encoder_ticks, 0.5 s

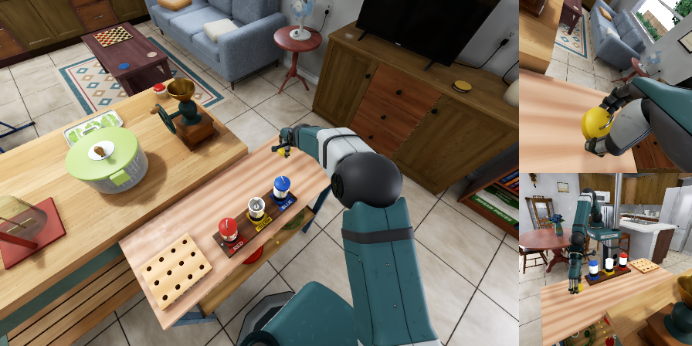R joints -57 57 75 10 0, 440 605 94, 2 2 -100, 55 84 3, 49, tips 15 11 124, 24 75 126, 7 77 125. Torso joints 726. Base. Head 50 57. Camera -15 227 805, 35 42 -84, 77 -64 0
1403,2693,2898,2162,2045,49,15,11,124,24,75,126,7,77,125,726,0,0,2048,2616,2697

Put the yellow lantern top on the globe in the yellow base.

1315,2489,3201,2068,2044,35,16,26,123,23,67,124,7,70,124,726,0,0,2048,2616,2697
